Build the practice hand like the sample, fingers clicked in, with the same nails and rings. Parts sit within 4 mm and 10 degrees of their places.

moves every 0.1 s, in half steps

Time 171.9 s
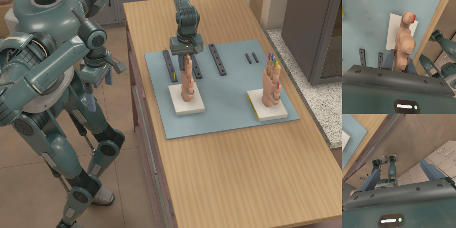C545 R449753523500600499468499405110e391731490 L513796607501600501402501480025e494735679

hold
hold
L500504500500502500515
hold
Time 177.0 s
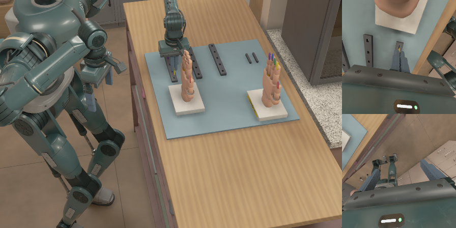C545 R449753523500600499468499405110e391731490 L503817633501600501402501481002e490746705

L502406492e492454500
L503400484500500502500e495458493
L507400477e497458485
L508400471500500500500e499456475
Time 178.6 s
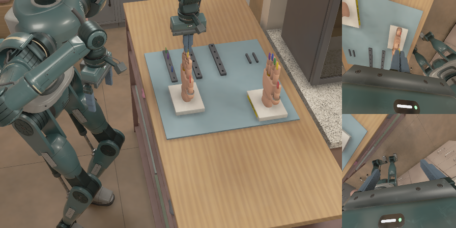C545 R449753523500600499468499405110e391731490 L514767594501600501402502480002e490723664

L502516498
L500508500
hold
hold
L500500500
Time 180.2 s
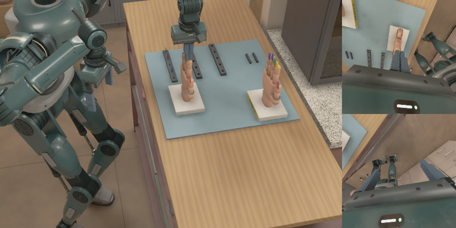C545 R449753523500600499468499405110e391731490 L515775594501600502402502480002e492727665

hold
hold
hold
L500500500500500500514
hold
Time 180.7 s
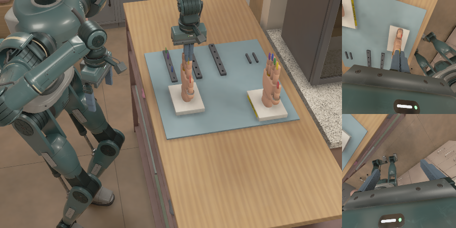C545 R449753523500600499468499405110e391731490 L515776594501600502402502480005e492727665

hold
hold
L500498500
L500492500
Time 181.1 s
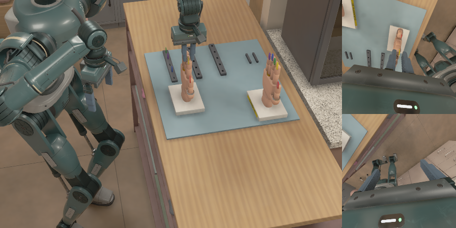C545 R449753523500600499468499405110e391731490 L515776594501600502402502480016e492727665

L499484504
L498478510
L492480529
L484492556e498488561
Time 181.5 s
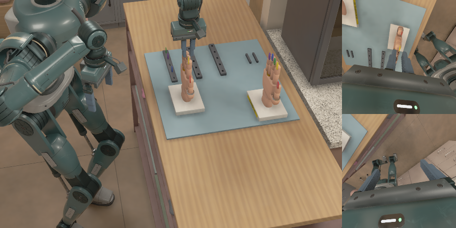C545 R449753523500600499468499405110e391731490 L514772597501600502402502480016e491726668

L479506583500500500503e496494589
L475516599e491502602
L475522603
L475528603
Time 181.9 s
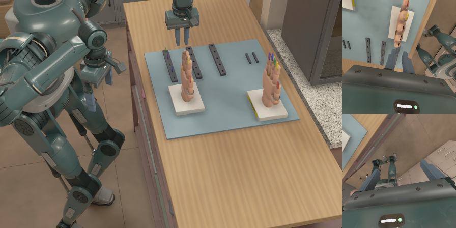C545 R449753523500600499468499405110e391731490 L509775617502600502402502480019e490726689

L475530603500500502500
L475534603
L473538603500500502500e459532598
L473542601e452534594
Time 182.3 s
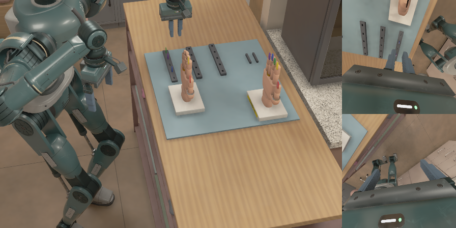C545 R449753523500600499468499405110e391731490 L503782639501600500402501480019e483733712

L475546599e447540589
L476552595
L477560591
L478568587
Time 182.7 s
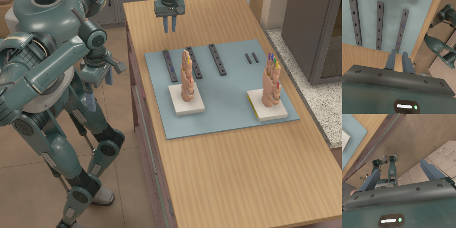C545 R449753523500600499468499405110e390731490 L498794660500600500402500481019e470743730

L480576578
L485586562
L489586543
L496578522
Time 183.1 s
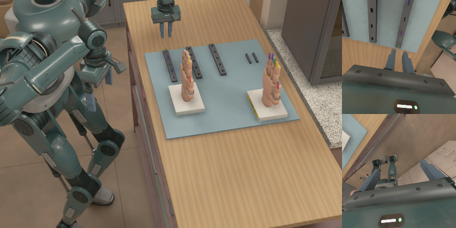C545 R449753523500600499468499405110e390731490 L495811673500600500402500481019e458752739

L498558508
L500534502
L500514500
hold
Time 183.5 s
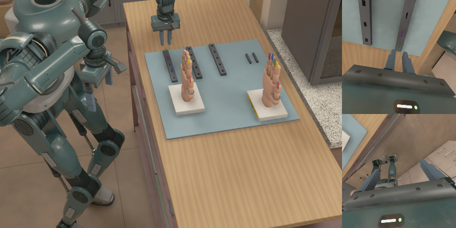C545 R449753523500600499468499405110e390731490 L494820674500600500402500481019e458754740

hold
hold
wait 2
L500504498
L500512498
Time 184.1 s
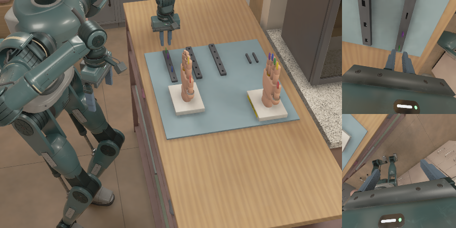C545 R449753523500600499468499405110e390731490 L494821674500600500402500481019e458754740

L502522498
L503530496500500498500
L500526498
L500514498
